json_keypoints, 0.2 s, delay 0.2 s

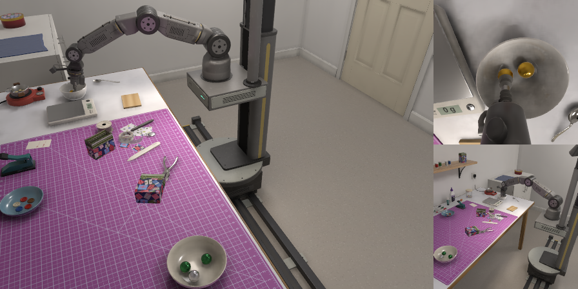R 729 -129 22, 25 0 -97, -2 -100 0, 40. Base. Camera 724 1475 792, -33 -74 -59, -91 42 -1
{"arm": {"points": [699.7, -129.4, 138.6, 730.0, -99.5, 22.5, 729.0, -159.5, 22.3]}, "base": [0.0, 0.0, 0.000]}

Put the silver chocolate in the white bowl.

{"arm": {"points": [698.7, -126.8, 178.8, 728.9, -96.8, 62.7, 727.9, -156.8, 62.4]}, "base": [0.0, 0.1, 0.000]}
